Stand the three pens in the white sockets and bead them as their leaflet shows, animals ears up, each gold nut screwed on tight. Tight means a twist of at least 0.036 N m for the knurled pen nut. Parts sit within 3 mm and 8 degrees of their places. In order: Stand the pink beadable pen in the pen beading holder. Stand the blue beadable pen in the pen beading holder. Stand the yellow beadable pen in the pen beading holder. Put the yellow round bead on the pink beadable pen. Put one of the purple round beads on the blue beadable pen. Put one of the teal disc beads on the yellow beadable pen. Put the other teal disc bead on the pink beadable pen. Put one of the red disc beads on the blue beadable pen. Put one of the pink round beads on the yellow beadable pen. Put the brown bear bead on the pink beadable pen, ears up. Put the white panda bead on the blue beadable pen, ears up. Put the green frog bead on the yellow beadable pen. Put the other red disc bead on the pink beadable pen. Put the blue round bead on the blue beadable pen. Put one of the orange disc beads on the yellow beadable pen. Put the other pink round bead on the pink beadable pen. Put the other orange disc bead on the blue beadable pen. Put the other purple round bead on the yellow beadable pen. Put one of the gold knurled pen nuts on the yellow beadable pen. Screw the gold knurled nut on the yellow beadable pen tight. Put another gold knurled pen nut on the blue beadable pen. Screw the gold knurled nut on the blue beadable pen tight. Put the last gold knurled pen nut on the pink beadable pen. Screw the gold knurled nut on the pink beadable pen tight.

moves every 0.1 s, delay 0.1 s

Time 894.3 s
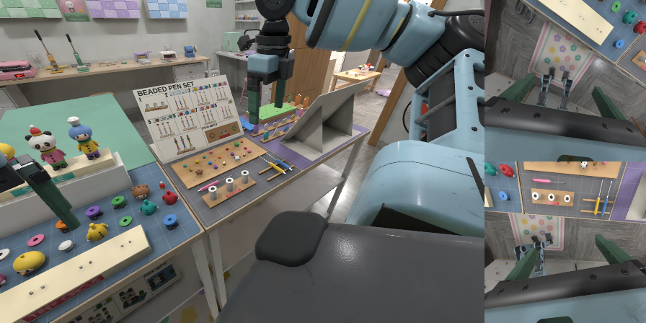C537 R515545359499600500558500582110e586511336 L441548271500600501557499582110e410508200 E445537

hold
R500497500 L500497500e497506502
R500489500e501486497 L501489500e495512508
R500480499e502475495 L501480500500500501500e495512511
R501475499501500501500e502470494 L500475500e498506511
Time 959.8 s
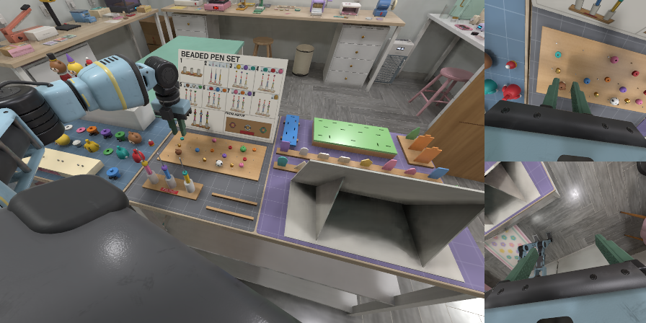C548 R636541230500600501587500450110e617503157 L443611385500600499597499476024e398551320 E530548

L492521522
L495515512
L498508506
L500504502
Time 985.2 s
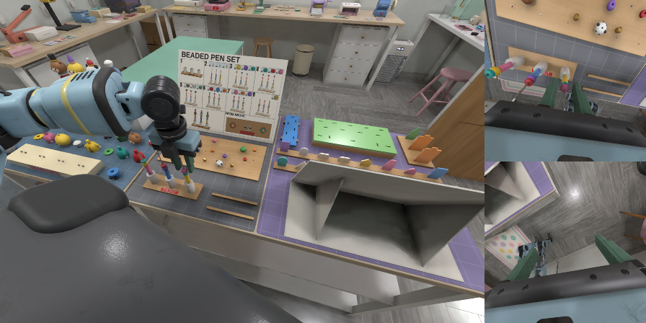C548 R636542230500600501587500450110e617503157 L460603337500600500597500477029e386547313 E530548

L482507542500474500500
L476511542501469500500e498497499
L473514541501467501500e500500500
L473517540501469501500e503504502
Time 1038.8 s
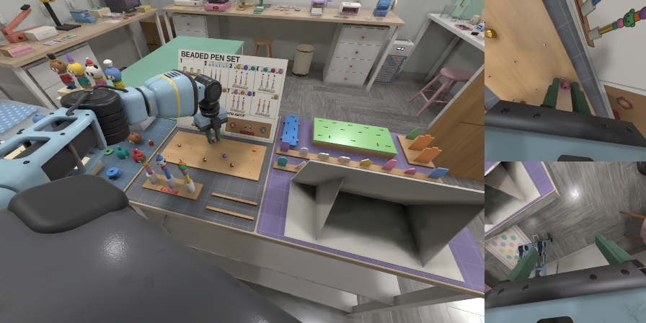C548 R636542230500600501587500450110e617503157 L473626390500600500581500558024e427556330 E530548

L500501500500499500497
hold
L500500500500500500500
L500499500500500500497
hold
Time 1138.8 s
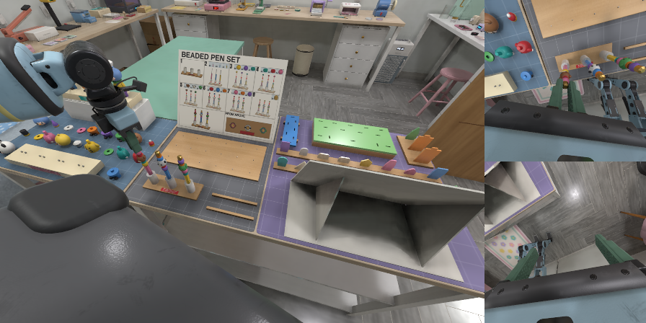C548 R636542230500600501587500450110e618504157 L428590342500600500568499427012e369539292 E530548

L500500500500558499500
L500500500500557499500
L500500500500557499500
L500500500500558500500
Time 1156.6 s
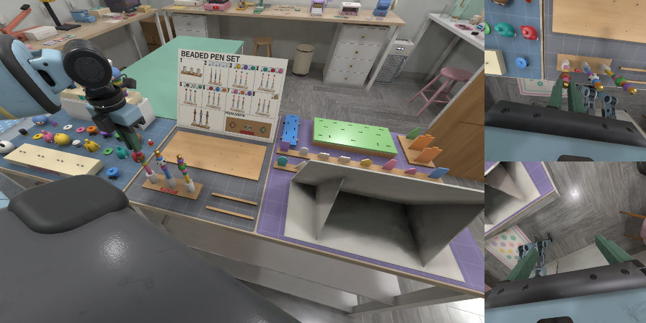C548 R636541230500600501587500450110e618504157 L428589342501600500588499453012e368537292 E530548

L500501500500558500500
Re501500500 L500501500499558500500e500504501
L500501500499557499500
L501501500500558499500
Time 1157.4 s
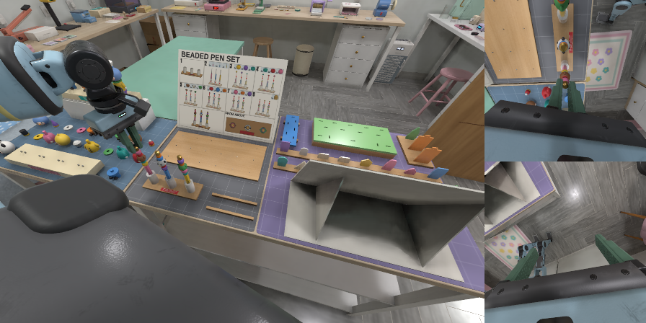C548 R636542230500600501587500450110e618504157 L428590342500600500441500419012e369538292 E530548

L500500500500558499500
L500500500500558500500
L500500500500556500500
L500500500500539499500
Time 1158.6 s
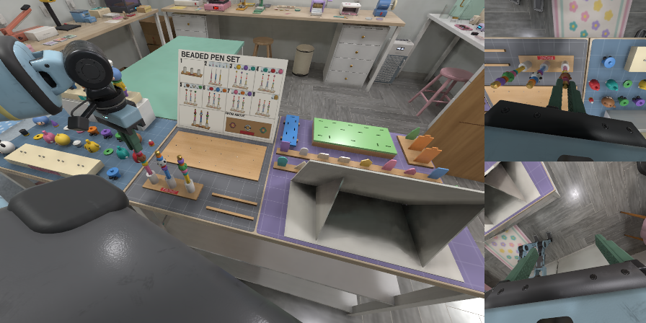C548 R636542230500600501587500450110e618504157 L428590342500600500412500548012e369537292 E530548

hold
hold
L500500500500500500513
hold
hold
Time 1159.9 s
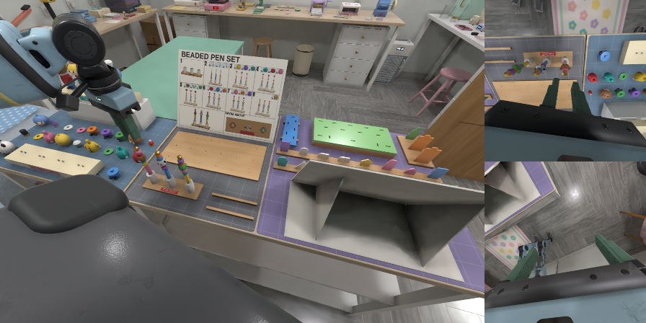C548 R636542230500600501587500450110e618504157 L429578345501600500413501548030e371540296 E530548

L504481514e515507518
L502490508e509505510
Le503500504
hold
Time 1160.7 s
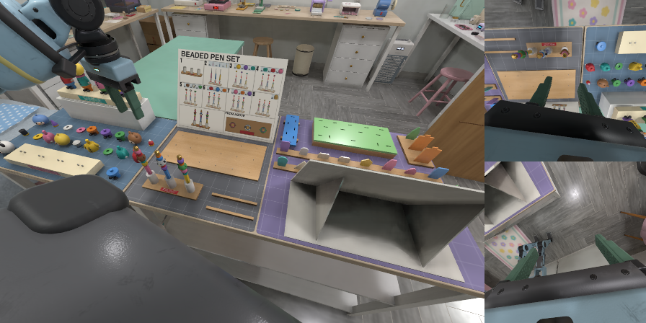C548 R636541230500600501587500450110e618504157 L430568351501600500413500549050e377543304 E530548

hold
hold
hold
hold
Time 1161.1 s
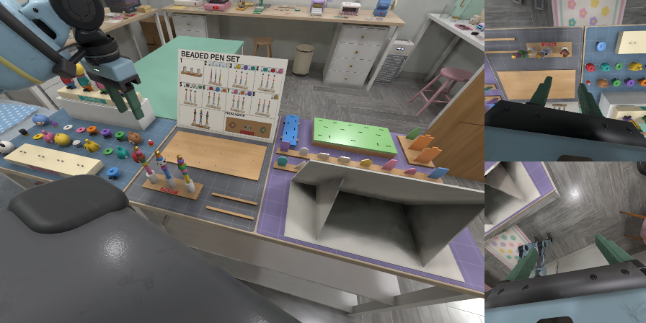C548 R636541230500600501587500450110e618504157 L430568351501600500413500549050e377543304 E530548

hold
hold
hold
hold
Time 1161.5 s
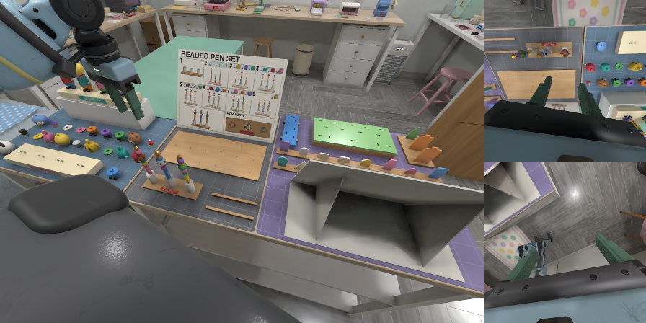C548 R636541230500600501587500450110e618504157 L430568351501600500413500549050e377543304 E530548

done
